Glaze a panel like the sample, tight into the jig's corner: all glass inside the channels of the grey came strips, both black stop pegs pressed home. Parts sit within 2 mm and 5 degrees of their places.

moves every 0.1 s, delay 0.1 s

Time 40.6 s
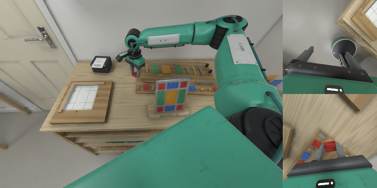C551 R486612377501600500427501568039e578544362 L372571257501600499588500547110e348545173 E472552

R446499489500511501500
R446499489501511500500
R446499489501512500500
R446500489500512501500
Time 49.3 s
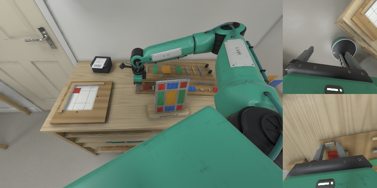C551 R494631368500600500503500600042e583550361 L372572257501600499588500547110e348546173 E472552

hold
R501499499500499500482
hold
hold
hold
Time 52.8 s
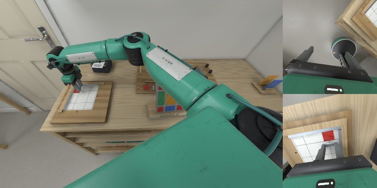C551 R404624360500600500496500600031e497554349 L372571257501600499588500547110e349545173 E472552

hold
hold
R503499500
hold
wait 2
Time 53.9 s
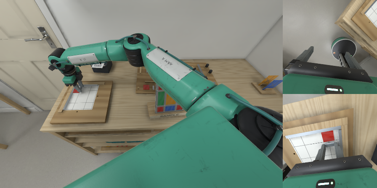C551 R405628360500600500497500600031e497556348 L372571257501600499588500547110e349545173 E472552

R501505499
R501502499
hold
hold
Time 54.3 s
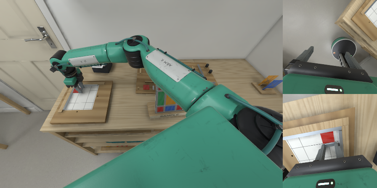C551 R404629360500600500497500600031e496557348 L372571257501600499588500547110e349545173 E472552

R502500499500500500510
R502500499500500500505
R501500499
hold
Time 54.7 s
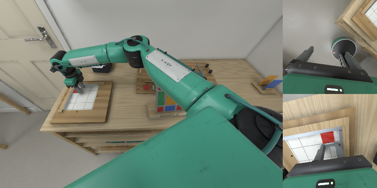C551 R405630360500600501497499600036e496557348 L372571257501600499588500547110e349545173 E472552

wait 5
R501498499
hold
hold
hold
R502489499
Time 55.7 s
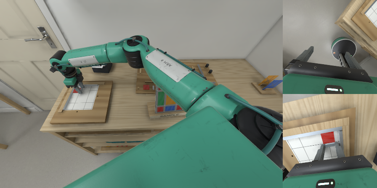C551 R404630360500600500497500600036e496557348 L372571257501600499588500547110e349545173 E472552

R503478499
R511473500
R521475501
R534475503499501500500
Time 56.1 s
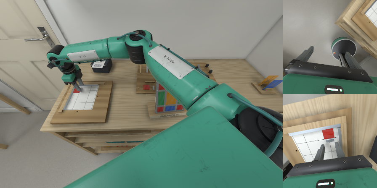C551 R407622360500600501497499600036e499553350 L372571257501600499588500547110e349545173 E472552

R544476502e542480520
R552481502
R555487501500501500500
R556494502
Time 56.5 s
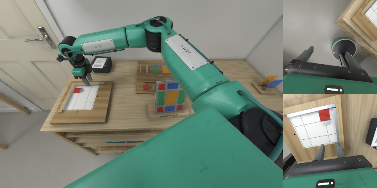C551 R425614361500600500498500600036e516545358 L372572257501600499588500547110e349546173 E472552

R557497502
R558499502
R558500502
R558500502500501499500e552495503
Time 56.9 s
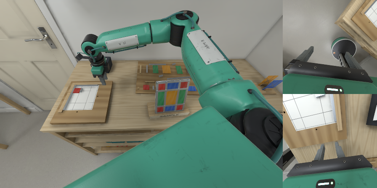C551 R448612362499600501498499600036e538542364 L372572257501600499588500547110e348546173 E472552

R558500502
R558499502
R558500503499501500500
R558500503
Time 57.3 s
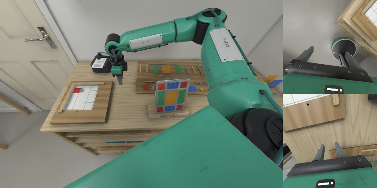C551 R472612363500600501499499600036e561540364 L372571257501600499588500547110e348546173 E472552

R558500502
R557499502500501499500e552501485
R557500502e550502482
R556501502e550504479
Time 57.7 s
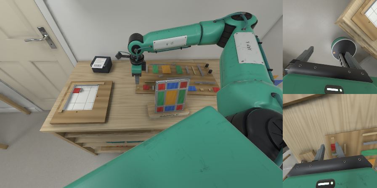C551 R498613365500600501501499600036e591542357 L372572257501600499588500547110e348546173 E472552

R556503502
R556506502500501500500
R554511502
R546513501500501499500
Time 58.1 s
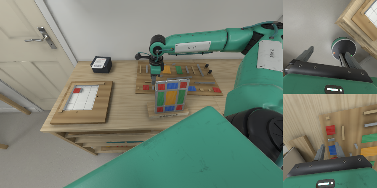C551 R518615366499600500502500600036e607545349 L372572257501600499588500547110e348546173 E472552

R536513501
R525510500
R516506500500501500500
R508502500
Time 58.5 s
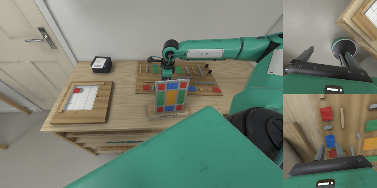C551 R532620367500600500502500600036e619550339 L372572258501600499588500547110e348546173 E472552

hold
hold
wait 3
R499500499
hold
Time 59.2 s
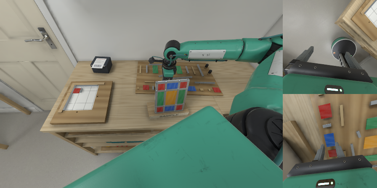C551 R533620367500600500503500600036e621550338 L372572258501600499588500547110e348546173 E472552

hold
hold
R501508499500500500514
R501518499
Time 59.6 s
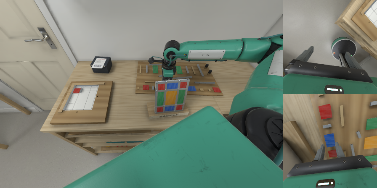C551 R532621367500600500503500600038e621551338 L372572258501600499588500547110e348546173 E472552

R501522500
R501519500500499500500e495501504
R500515499
R500511499500500500500
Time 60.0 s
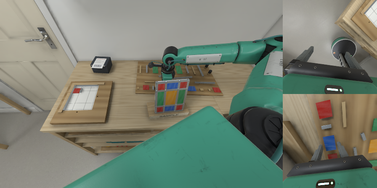C551 R533629367500600500503500600050e620552339 L372572258501600499588500547110e348546173 E472552

R501506499
hold
hold
hold
